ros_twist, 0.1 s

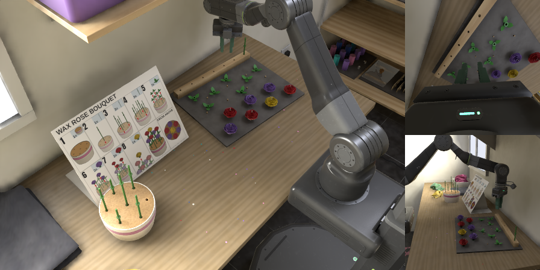R 712 -185 1000, 0 0 -100, -78 -62 0, 24. Base. Camera -121 824 1988, 45 -47 -76, -72 -69 0

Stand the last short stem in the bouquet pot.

twist: {linear: {x: 0.055, y: -0.237, z: -0.034}, angular: {x: 0.00, y: -0.01, z: -0.09}}
gripper: {position: 0.024}
cmd_vel: {linear: {x: 0.000, y: 0.000}, angular: {z: 0.00}}
